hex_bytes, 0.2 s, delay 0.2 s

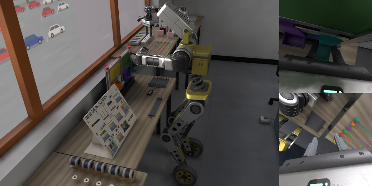R 50 632 2104, 0 100 0, -53 0 85, 51. L -104 896 1990, -53 83 18, 32 0 95, 39. Base. Camera 1055, -2 50 87, 100 4 0

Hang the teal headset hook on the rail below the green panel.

80080080080080080088781E7FE82F800800800B02800800800
